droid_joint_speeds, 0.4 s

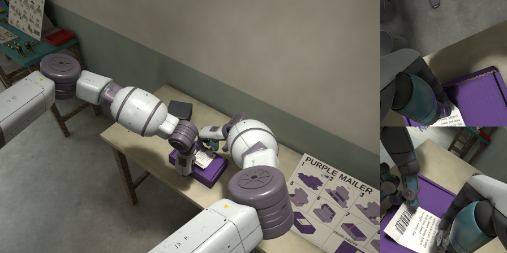R joints 109 16 -126 59 -24 47 99, 807 13 884, -4 1 -100, -3 100 2, 0, tips 22 50 150, 24 72 153, 9 54 89. L joints 103 27 -107 97 75 -64 -90, 721 23 892, 70 9 -71, 67 26 70, 0, tips 21 -51 153, 25 -67 155, 9 -56 79. Torso joints 514. Base. Camera 224 -346 1809, 52 41 -75, 64 -77 3

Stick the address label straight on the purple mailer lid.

[0.00, 0.00, 0.00, 0.00, 0.00, 0.00, 0.00, 0.96, -0.003, -0.035, 0.010, -0.004, 0.033, 0.012, 0.000, 0.000, 0.005, 0.01, 0.00, 0.01, -0.02, 0.02, -0.01, -0.02, 1.00, -0.002, 0.019, 0.005, -0.001, -0.019, 0.006, 0.000, 0.000, 0.003, 0.000, 0.000, 0.000, 0.000]
